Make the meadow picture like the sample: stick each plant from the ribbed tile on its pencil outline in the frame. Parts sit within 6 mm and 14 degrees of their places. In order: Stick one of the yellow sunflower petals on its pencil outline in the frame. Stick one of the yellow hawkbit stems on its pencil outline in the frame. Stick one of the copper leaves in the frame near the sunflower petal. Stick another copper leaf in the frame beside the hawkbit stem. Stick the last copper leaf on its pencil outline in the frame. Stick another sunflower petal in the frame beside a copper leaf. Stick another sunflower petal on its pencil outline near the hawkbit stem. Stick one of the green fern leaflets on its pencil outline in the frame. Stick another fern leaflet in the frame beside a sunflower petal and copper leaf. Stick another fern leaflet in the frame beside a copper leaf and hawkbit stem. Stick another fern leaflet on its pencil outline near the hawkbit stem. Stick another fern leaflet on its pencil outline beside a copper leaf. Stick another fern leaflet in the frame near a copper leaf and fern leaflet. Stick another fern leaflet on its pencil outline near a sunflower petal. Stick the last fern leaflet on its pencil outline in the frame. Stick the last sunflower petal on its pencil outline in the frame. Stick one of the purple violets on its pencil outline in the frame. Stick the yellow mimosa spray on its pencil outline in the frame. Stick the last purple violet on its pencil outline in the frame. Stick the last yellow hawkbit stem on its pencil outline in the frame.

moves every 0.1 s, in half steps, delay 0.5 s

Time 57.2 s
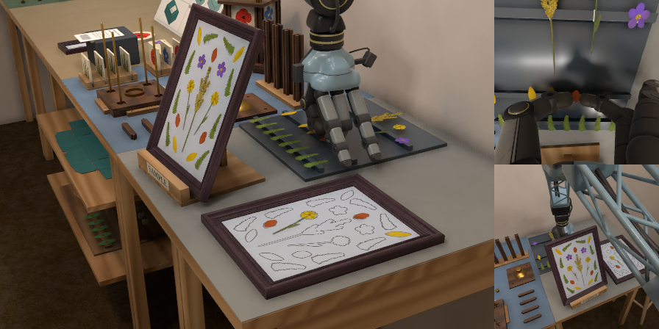C525 R535628557501600499538499408009t500482657i530618663m500514660r470621660e457474541

R488472445500506502500
R484476422502508502500
R480480404500510500500
R479484396500512500500m500499500
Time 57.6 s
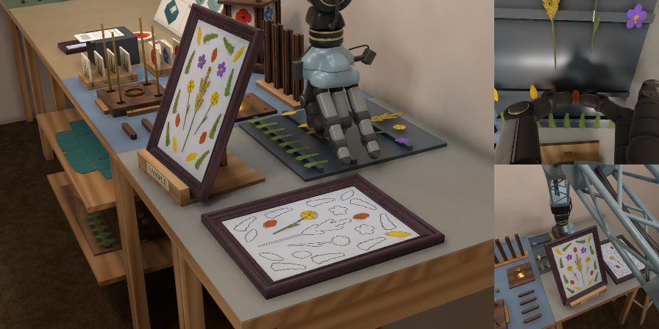C525 R535626556501600499538499408009t500482658i530618663m500514660r470621661e456472540

R477488394500514500500
R478492392500514502500
R479494394500514502500
R479496396498516500500
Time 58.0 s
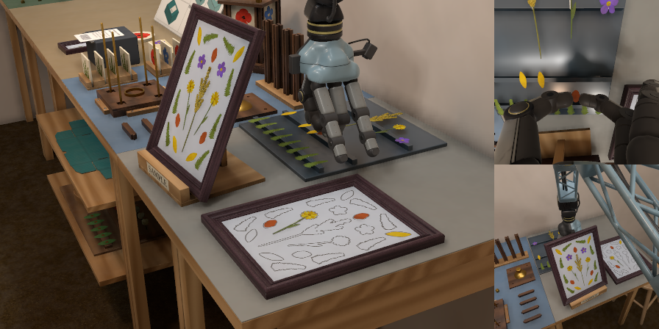C525 R532620543500600500534500406009t500482658i530618663m500514660r470620661e456463532

R477498394498516500500
R477500394500516500500
R477504394500516502500
R479506394500514502500
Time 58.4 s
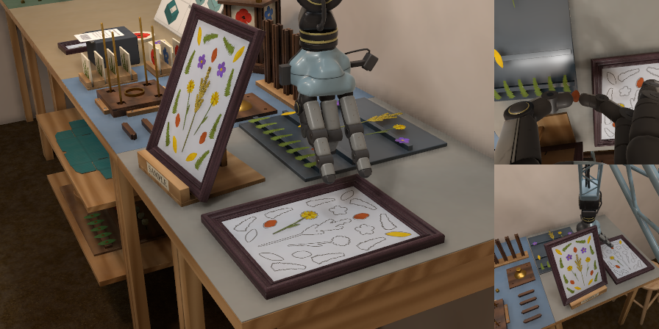C525 R527618520500600501524500403009t500482658i530618663m500514660r470620661e457456519

R479510396500512500500
R478516400500512500500
R481522408498510500500
R483530430498508500500
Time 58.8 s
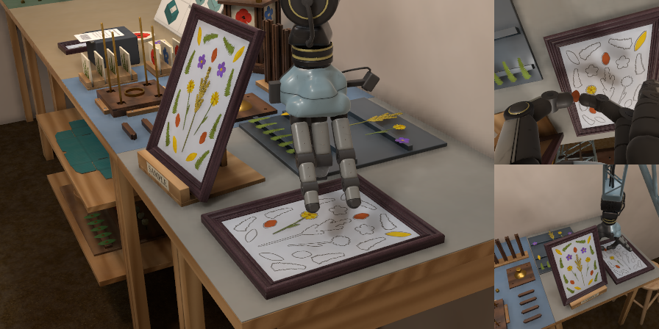C525 R523618497501600500512500401009t500482658i530618663m500514660r470620661e459453507

R489532451
R495524474500502500500
R498516490
R500508500
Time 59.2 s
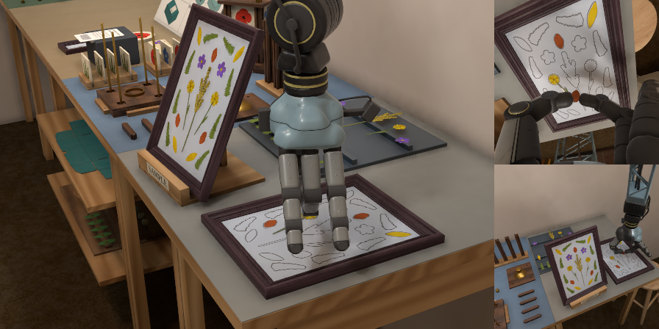C525 R518621474500600501503501400009t500482658i530618663m500514660r470620661e463453493

hold
hold
hold
R500508500
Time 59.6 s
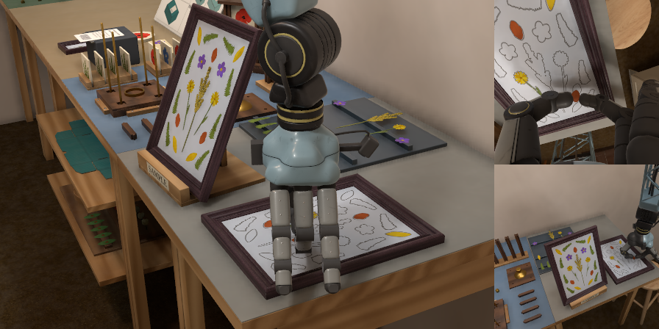C525 R516627465500600500500500400009t500482658i530618663m500514660r470620661e466456487

R502518500
R502518500
R500512500
hold
R500502500
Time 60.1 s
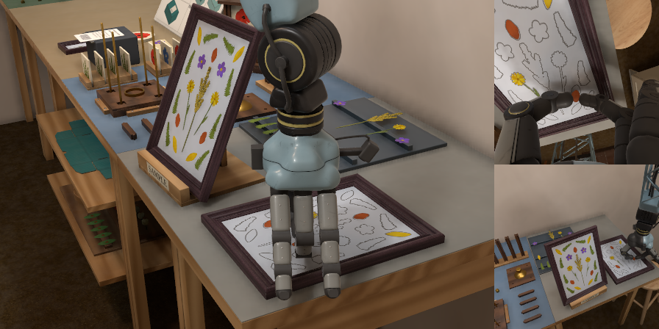C525 R516627465500600500500500400009t500482658i530618663m500514660r470620661e467457487

hold
hold
Ri500502498
R500502498i500501499m500499500
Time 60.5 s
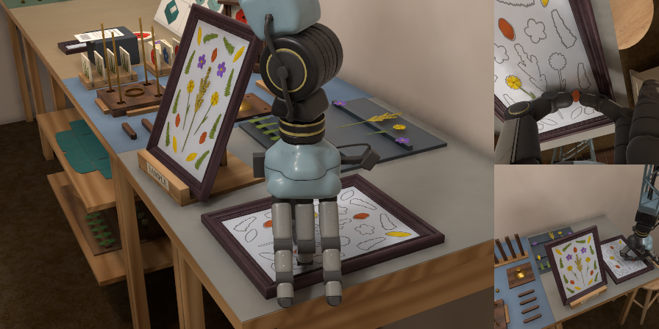C525 R517631465500600500500500400009t500482658i530618663m500514660r470620661e469459487

R500500500t500499500i500501499m500501500
R500496502
R500494510502500500500t500498500m500502500
R497498519504500501500t500496500i500506495m500505500r500502498
R498500523506500501500t500497500i500505496r500503497
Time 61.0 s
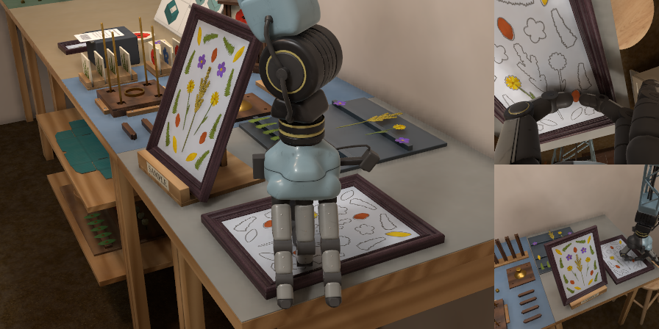C525 R517631465500600500500500400009t500482658i530616664m500514660r470620661e469459487

R500500520i500509493
R498504513504500499500i500505496r500505496
R499510506i500505495
Ri500503497
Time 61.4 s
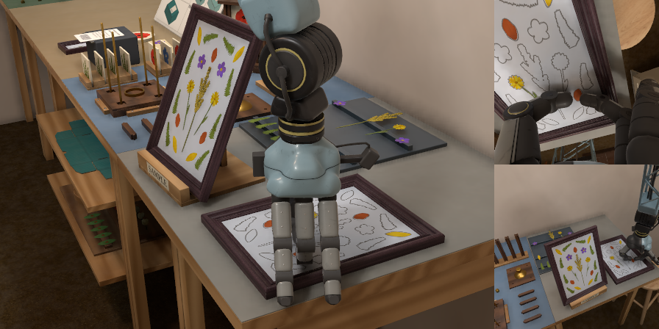C525 R517630467500600502500502400013t500480658i530615665m500516660r470621661e468458487

hold
hold
R503494504i500505496
R506484511m500501502
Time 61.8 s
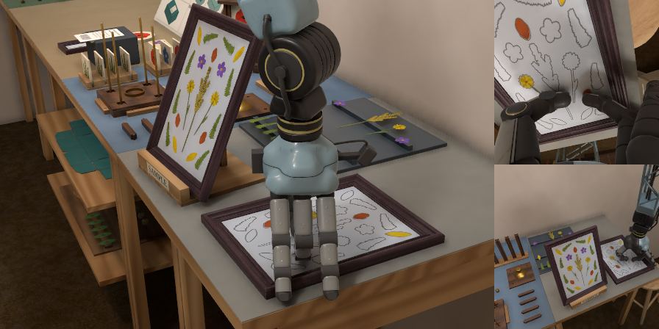C525 R516631470500600504500504400017t500478658i530623659m500519659r470623659e469458485

R513474528500498500500i500503497
R519468549498496500500e483486540
R527468572498494500500m500500499e482490558
R531472592498494500500e482496570
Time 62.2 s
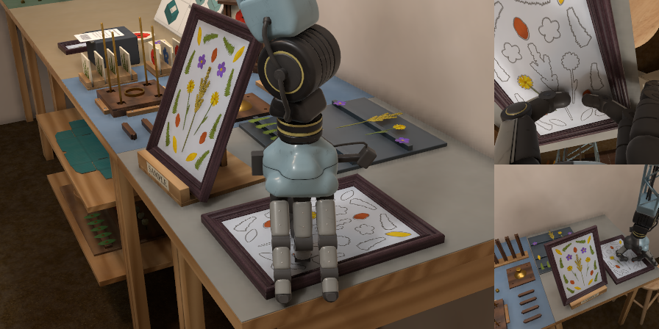C525 R517631470500600504500504400018t500478658i530622660m500519660r470625657e468458486

R531478602498492500500e483502574
R527482603498490500500e485506572
R523486604500490500500e484508570
R521488604500490500500e484510568
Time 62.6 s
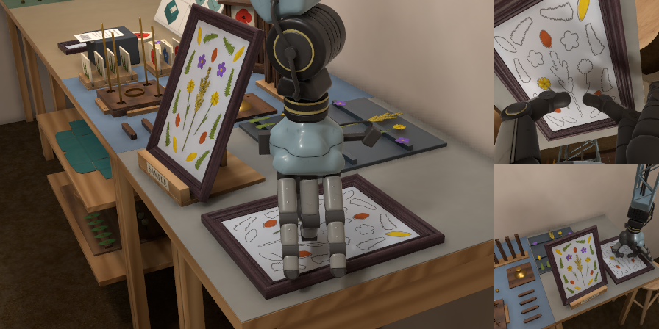C525 R520625481500600504502504400018t500478658i530624657m500520661r470625657e465455494

R517490605498490500500e483512564
R516492607498490498500e481512562
R512494608500488498500
R510494608500488500500
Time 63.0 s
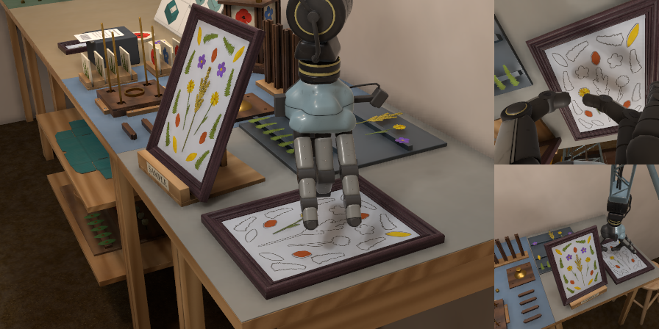C525 R526620503500600503509503400018t500478658i530624657m500520660r470625657e461456510

R505496607498490500500
R503498607498490498500
R499502606500490498500
R495504605500492500500
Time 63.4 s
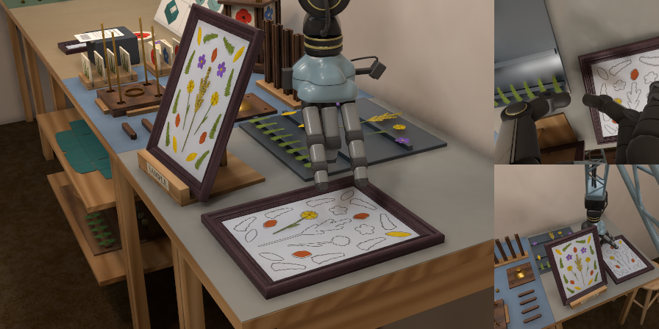C525 R529619526500600502517502401018t500478658i530624657m500520660r470625657e457459524

R492508603500492500500
R489512598500492498500
R490518577
R490522555500498500500
